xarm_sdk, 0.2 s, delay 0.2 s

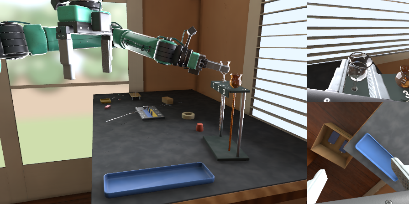R 573 77 294, 0 0 -100, 0 100 0, 110. L 799 486 267, 94 21 -26, 22 -98 0, 32. Camera 895 -310 347, -40 88 -25, 91 41 0
right.set_servo_cartesian([573.2, 76.6, 294.2, -179.9, -0.1, 179.9])
right.set_gripper_position(850)
left.set_servo_cartesian([799.0, 486.0, 267.1, -179.2, -75.0, 11.8])
left.set_gripper_position(247)

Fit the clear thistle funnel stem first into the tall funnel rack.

right.set_servo_cartesian([573.1, 76.7, 294.2, -179.9, 0.0, 179.9])
left.set_servo_cartesian([798.6, 487.6, 240.3, -178.3, -74.9, 11.1])
left.set_gripper_position(170)
